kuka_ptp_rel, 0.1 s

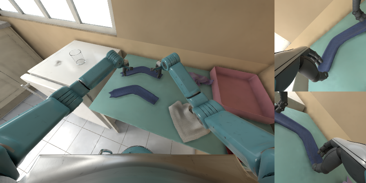R joints 49 12 -32 80 11 -75 30, 639 -151 859, 5 -1 -100, 100 0 5, 36, tips 15 21 124, 21 72 125, 4 72 125. L joints 61 11 -51 69 23 -66 34, 657 83 859, 5 0 -100, -99 15 -5, 35, tips 15 -22 124, 21 -72 125, 4 -72 125. Torso joints 289. Base. Head 0 55. Camera 148 0 1334, 57 0 -82, 0 -100 0

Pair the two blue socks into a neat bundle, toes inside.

R: PTP_REL {A1 0.01, A2 0.56, A3 -1.27, A4 -1.03, A5 0.47, A6 1.54, A7 0.88}
R: GRIP(36.3)
L: PTP_REL {A1 -0.43, A2 -0.26, A3 -0.21, A4 -1.18, A5 -0.30, A6 1.32, A7 -0.05}
L: GRIP(35.6)
